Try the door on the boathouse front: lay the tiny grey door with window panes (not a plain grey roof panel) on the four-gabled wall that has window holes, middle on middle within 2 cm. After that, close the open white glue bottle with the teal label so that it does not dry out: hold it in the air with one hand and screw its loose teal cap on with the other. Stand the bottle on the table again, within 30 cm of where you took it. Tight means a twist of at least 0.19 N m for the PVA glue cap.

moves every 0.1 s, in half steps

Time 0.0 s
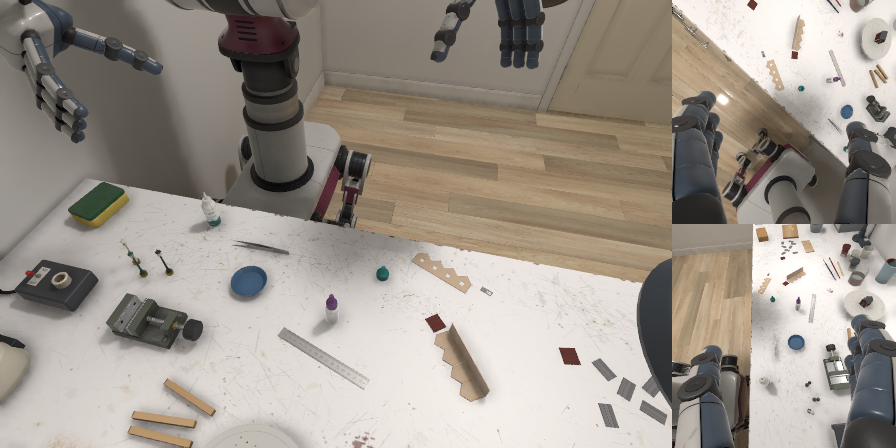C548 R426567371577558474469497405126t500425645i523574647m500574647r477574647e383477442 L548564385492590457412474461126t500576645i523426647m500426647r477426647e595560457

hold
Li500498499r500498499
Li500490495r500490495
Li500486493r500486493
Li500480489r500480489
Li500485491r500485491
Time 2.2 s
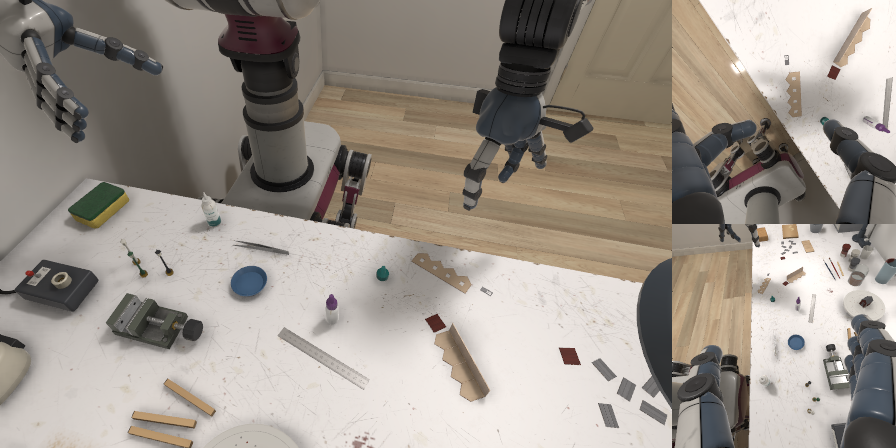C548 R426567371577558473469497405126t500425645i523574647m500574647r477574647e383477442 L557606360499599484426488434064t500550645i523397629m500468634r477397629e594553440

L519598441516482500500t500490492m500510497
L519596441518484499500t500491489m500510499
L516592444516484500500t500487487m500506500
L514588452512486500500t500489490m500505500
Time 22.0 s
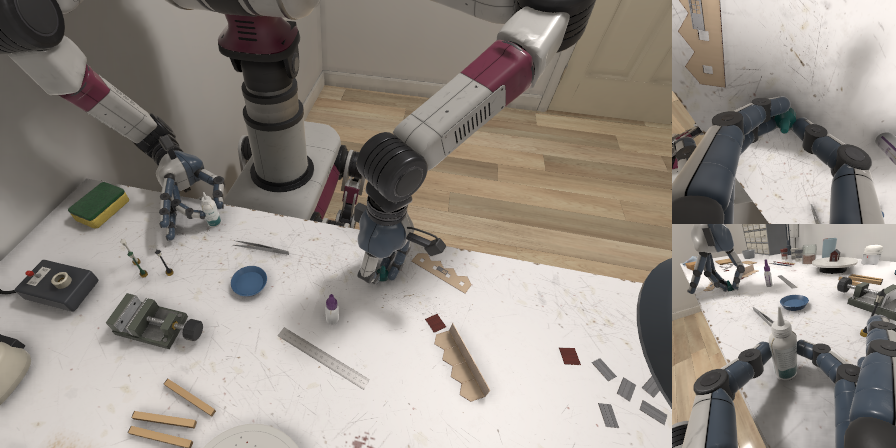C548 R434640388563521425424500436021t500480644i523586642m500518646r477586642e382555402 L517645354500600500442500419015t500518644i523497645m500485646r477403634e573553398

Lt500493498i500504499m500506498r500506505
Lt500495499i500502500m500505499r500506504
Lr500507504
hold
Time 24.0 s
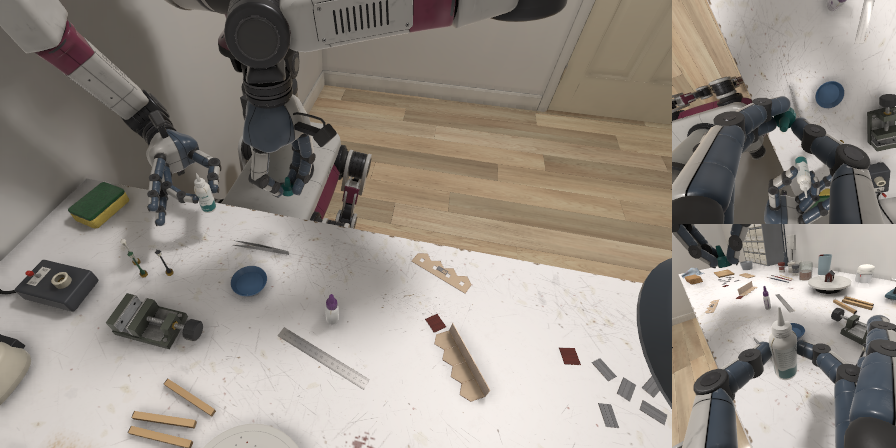C548 R437623382562521424422500437021t500480644i523586642m500518646r477586642e383537403 L475605368501600500441500419014t500517645i523497646m500485646r477423645e554538384

L413494530501502502500
L413498530t500495498r500499500
L415500529
L415500529e418498474
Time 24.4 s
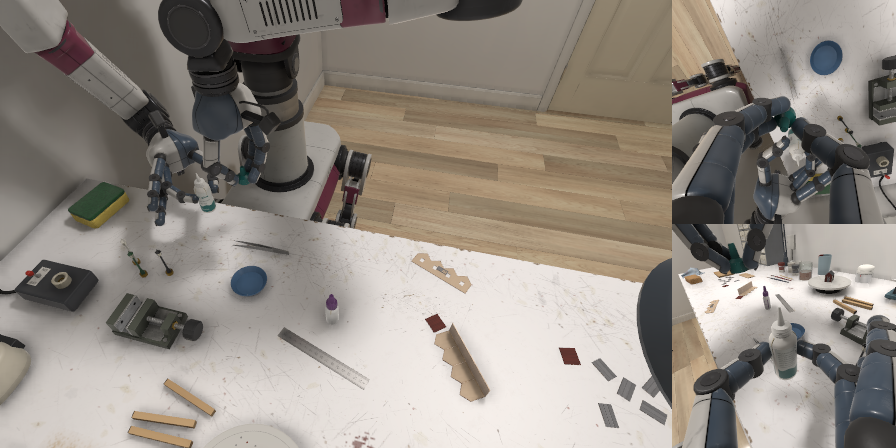C548 R437623382562521424422500437021t500480644i523586642m500518646r477586642e383537403 L457605374500600500440500420014t500517645i523497646m500485646r477421645e537535376

L414500531e415502478
L418500529e418500483
L426500527e424498489
L443500522e440500493
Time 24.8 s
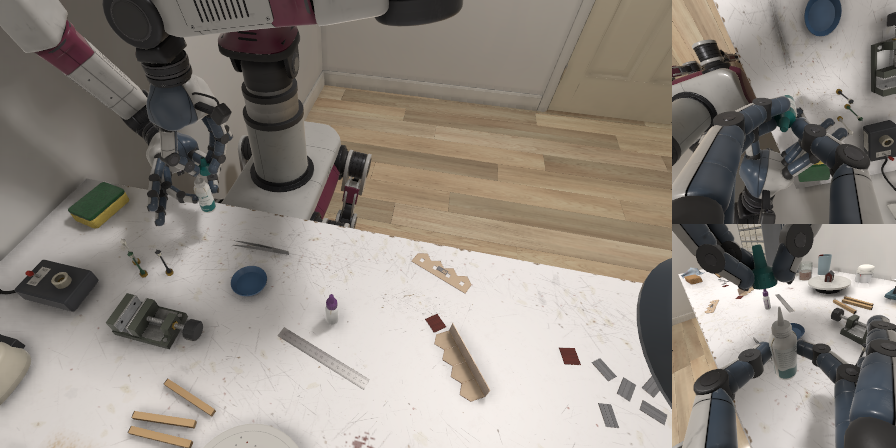C548 R437623382562521424422500437021t500480644i523586642m500518646r477586642e383537403 L440605380500600500440500420014t500517645i523497646m500485646r477421645e520535372

L460500514
L479500508
L492500502
hold
hold
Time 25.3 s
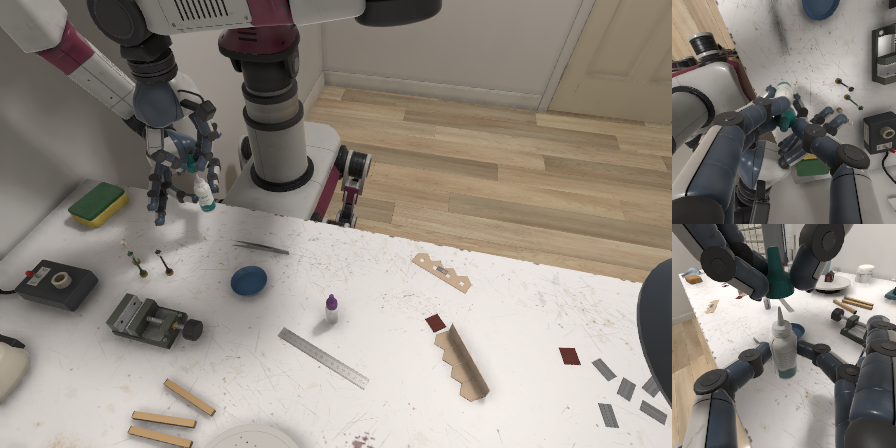C548 R437623382562521424422500437021t500480644i523586642m500518646r477586642e383537403 L436605381500600500440500420014t500517645i523497646m500485646r477421645e514535372

L501506502497502502500i500501500
L501512502492502507500
L501518502489500509500
L502520503489500509500
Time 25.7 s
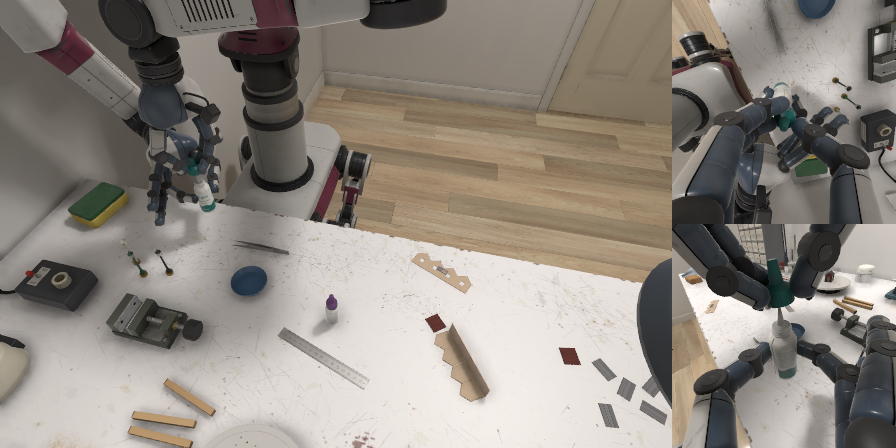C548 R437623382562521424422500437021t500480644i523586642m500518646r477586642e383537403 L436607382496600496440494420014t500517645i523496646m500485646r477421645e516535372

L502520503491500505500
L501516502493500504500
L500512500
L500510500
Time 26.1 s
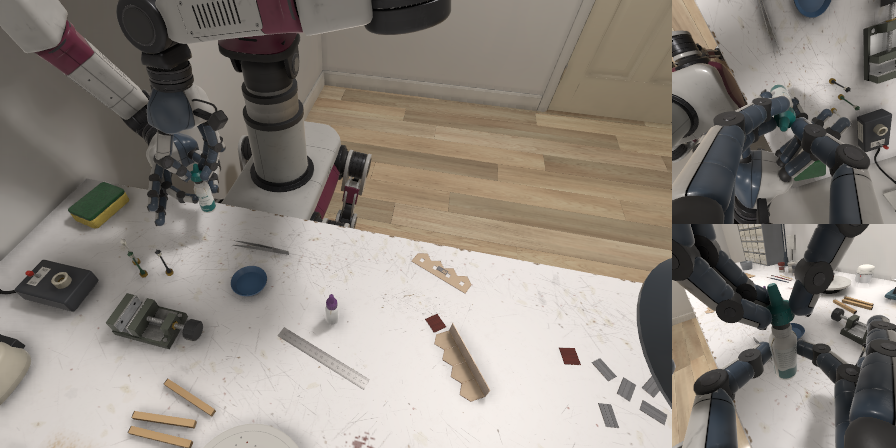C548 R437623382562521424422500437021t500480644i523586642m500518646r477586642e383537403 L436610382493599490440488421014t500517644i523496647m500485646r477421645e517537372

hold
hold
hold
L504504502498500504500
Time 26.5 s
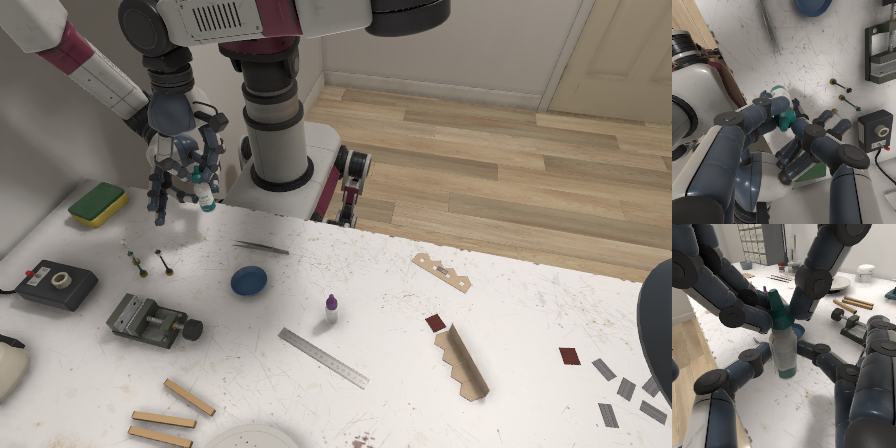C548 R437623382562521424422500437021t500480644i523586642m500518646r477586642e383537403 L436611382493599491440488421014t500517644i523496647m500485646r477421645e516537372

L506506506496500505500
L506506506
L501506502
L497506499502500499500
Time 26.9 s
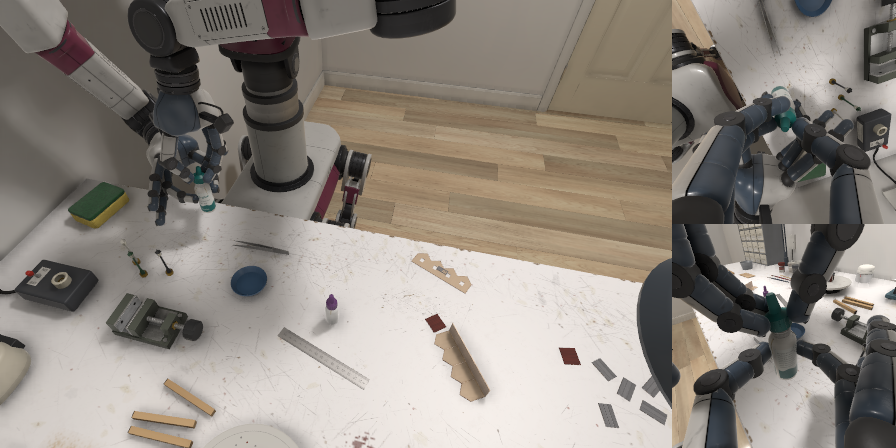C548 R437623382562521424422500437021t500480644i523586642m500518646r477586642e383537403 L437612383491599488441486421014t500517645i523497646m500486646r477421645e518537372

L495504496505500497500t500493497i500502499m500506498
L496502493509500492500t500494498i500501500r500501500
L496502493515500489500
L496502498515500489500r500499500
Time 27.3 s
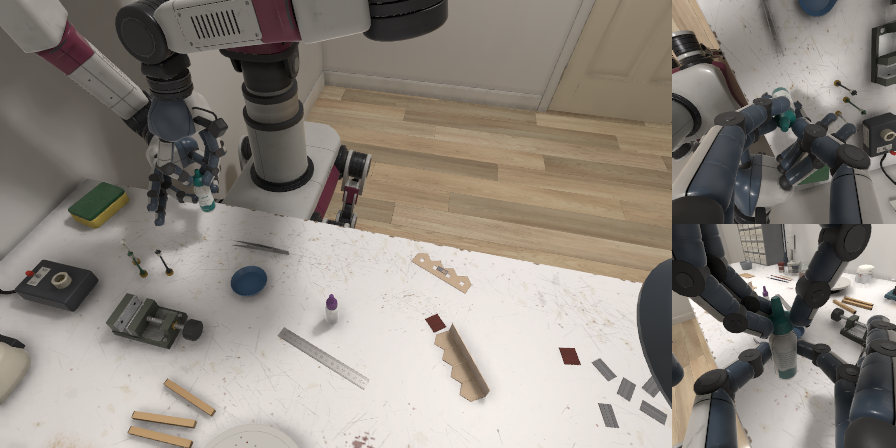C548 R436623382561521424422500437021t500480644i523586642m500518646r477586642e383537403 L436613382496600495440494420014t500517644i523496647m500485646r477422645e515538371

L497504499511500491500m500506498
L500504500
L502504499
hold
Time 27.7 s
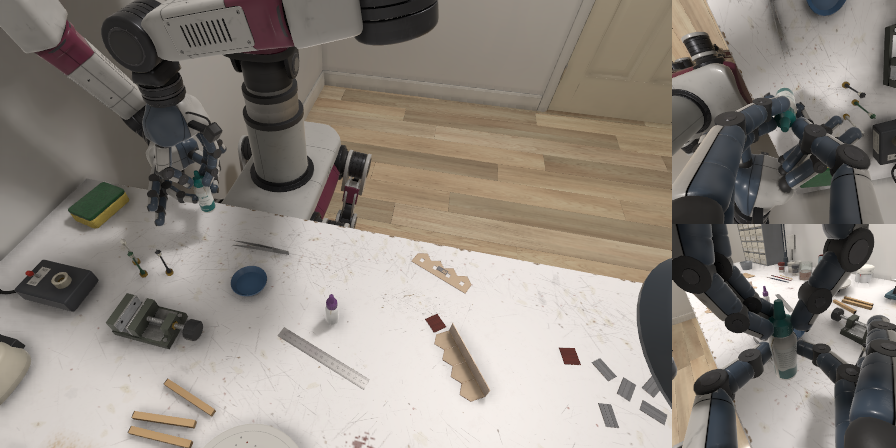C548 R436623382562521424422500437021t500480644i523586642m500518646r477586642e383537403 L436613382500600500440500420014t500517644i523497647m500485646r477420645e513539371

hold
hold
L500502500500508500500t500493498i500502499m500507498
L501502502500522500500t500492497r500501500
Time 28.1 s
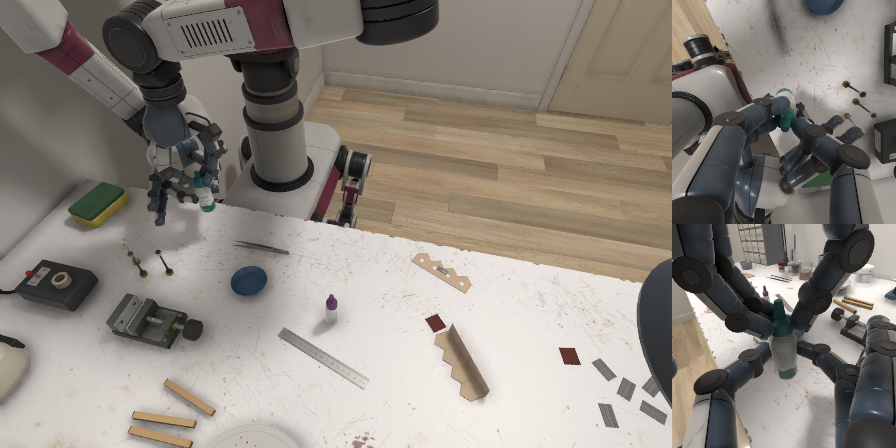C548 R437623382562521424422500437021t500480644i523586642m500518646r477586642e383537403 L436614382500600500437500423014t500517645i523497647m500486646r477420645e513539371

L502502503500542500500t500491497i500503498m500508497
L504500502500562500500t500490496i500504498m500509497r500501500
L504500502500578500500t500489496i500505498m500510497r500501500e506508499
L505502501500588500500m500510496
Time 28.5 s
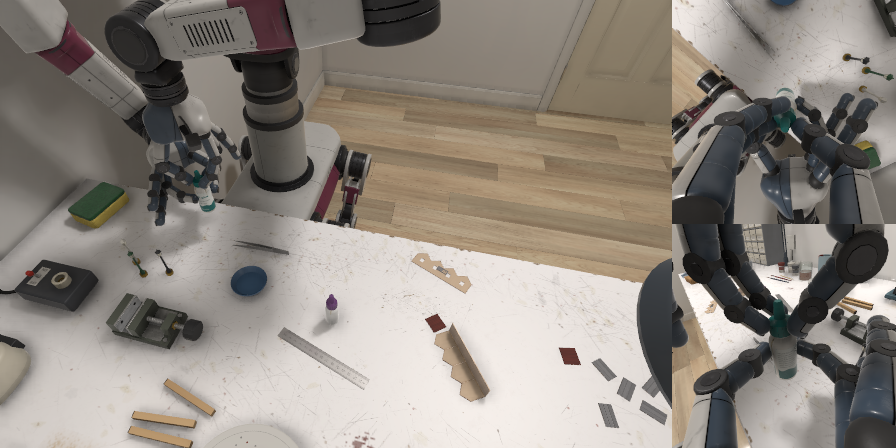C548 R437623382562521424422500437021t500480644i523586642m500518646r477586642e383537403 L437613382500600500409500459013t500517644i523497646m500486646r477422645e514539371

L505502501500592500500
L505502501500594500500
L505502501500596500500
L506502499502596499500e507508500
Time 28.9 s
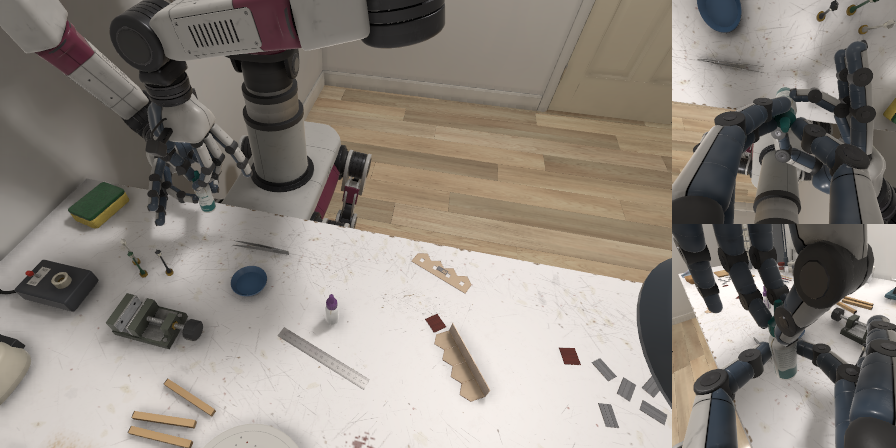C548 R437623382562521424422500437021t500480644i523586642m500518646r477586642e383537403 L438614382500600500403500526013t500517644i523497646m500486646r477422645e515540371

L506502499502594499500
L505502497500594500500
L505502497500594500500
L504500495500594500500e504506500
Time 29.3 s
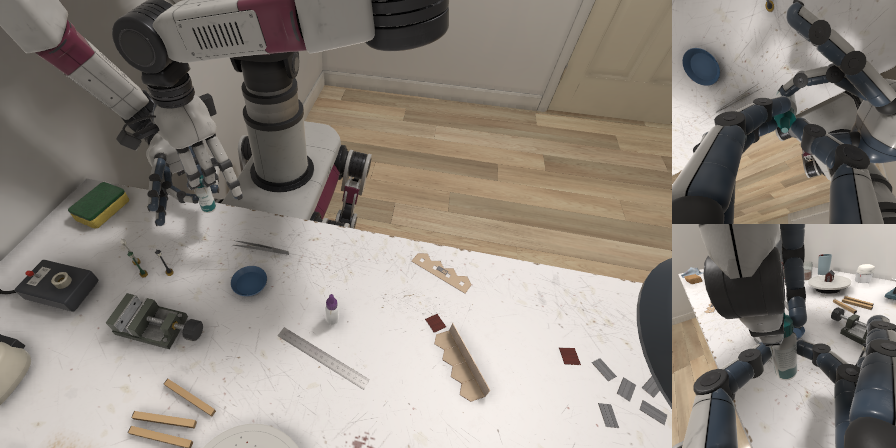C548 R437623382562521424422500437021t500480644i523586642m500518646r477586642e383537403 L439614382500600500441500581013t500517644i523497646m500486646r477422645e517540371

R500498500 L504500495500594500500
L503502494500594500500
L501502495501594497500
L500502496501594497500e497506499
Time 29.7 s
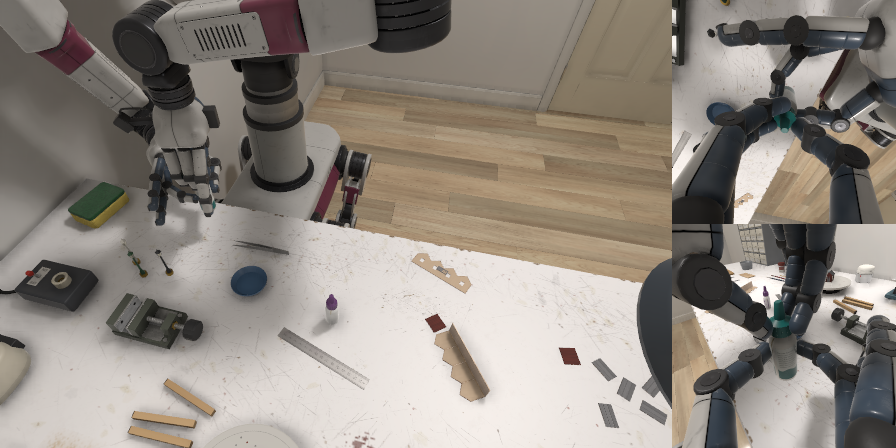C548 R437623382562521424422500437021t500480644i523586642m500518646r477586642e383537403 L440614380500600500504500600013t500516644i523497646m500486646r477422645e517541371

L499502494500594500500
L499502494500592500500
L500502496500586500500
L498502497499574498500
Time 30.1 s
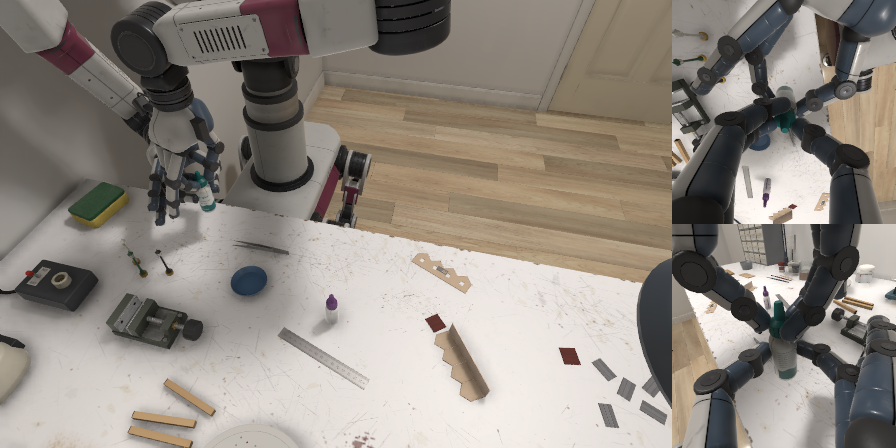C548 R437623382562521424422500437021t500480644i523586642m500518646r477586642e383537403 L439614379499600500563501578013t500516644i523497646m500486646r477422645e517541371

L498502497499552498500
L499502498502532499500
L500502500502516499500
Le500508500
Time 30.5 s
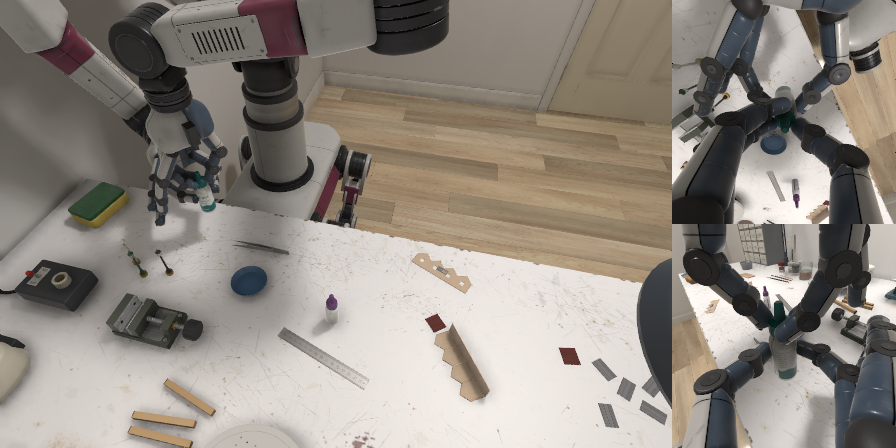C548 R437623382562521424422500437021t500480644i523586642m500518646r477586642e383537403 L439614379500600500578500563013t500516644i523497646m500486646r477422645e517541371

hold
hold
hold
Rt500525489m500464479 Lt500494498i500502499m500505498
Rt500531484m500456471 Lt500501500i500501500m500501500
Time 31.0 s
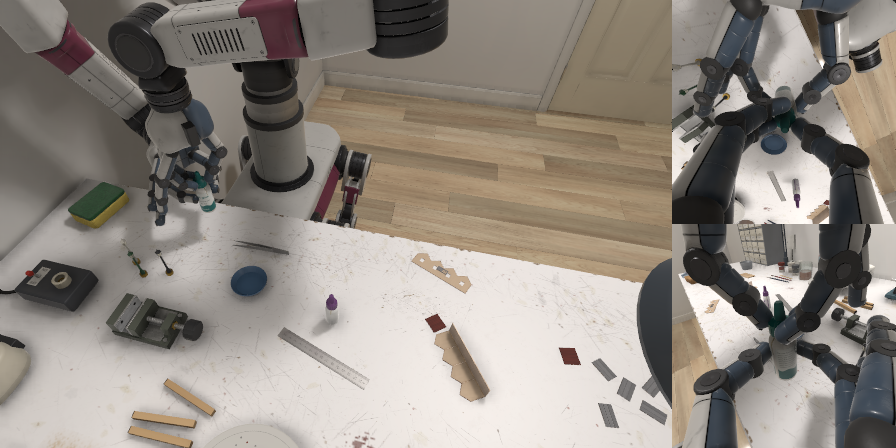C548 R437623382561521424422500437020t500480644i523586642m500518646r477586642e383537403 L439614379500600500578500563013t500516644i523497646m500485646r477422645e517542371

Rm500456470 Lt500502500i500498500m500499500
Lt500503500i500497500m500497500
Lt500503500i500496500m500496500
Lt500508500i500486500m500492500r500493497
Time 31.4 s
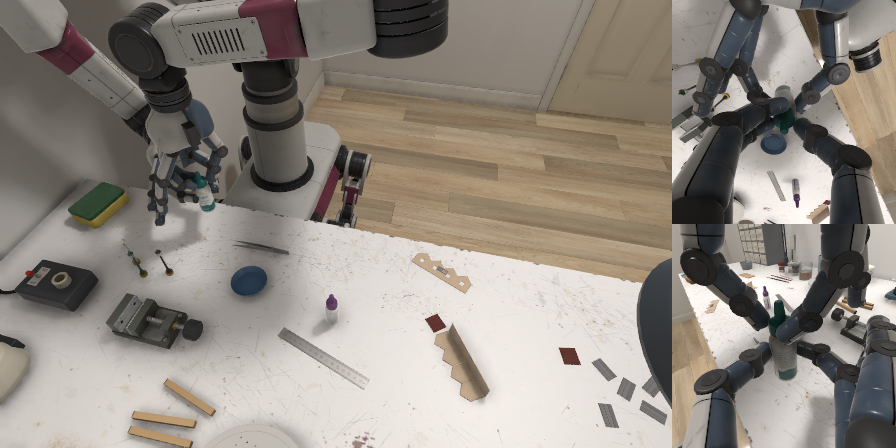C548 R437623382562521424422500437020t500480644i523586642m500518646r477586642e383537403 L439614379500600500578500563019t500519645i523495646m500482646r477422645e517542371

Lt500510500i500476500m500488500r500484491
Lt500507500i500473499m500491500r500483491
Li500483500m500497500r500485490
Li500496500r500489492
